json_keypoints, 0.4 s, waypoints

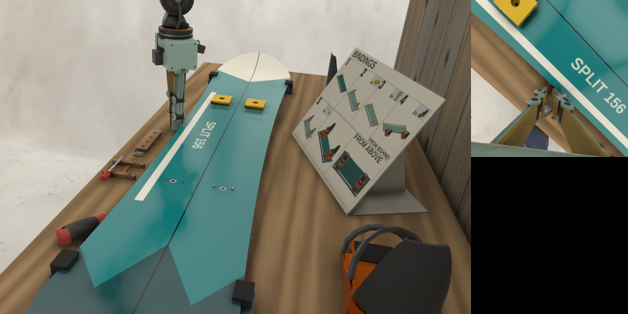R 358 -773 -2, 1 -1 -100, -82 -58 0, 12. Base. Camera -760 -1088 483, 88 11 -46, 15 -99 7
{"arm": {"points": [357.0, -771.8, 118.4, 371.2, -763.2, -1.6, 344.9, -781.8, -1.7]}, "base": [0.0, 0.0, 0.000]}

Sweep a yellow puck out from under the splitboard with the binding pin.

{"arm": {"points": [365.7, -771.0, 118.7, 373.8, -764.8, -1.2, 359.5, -778.9, -1.3]}}
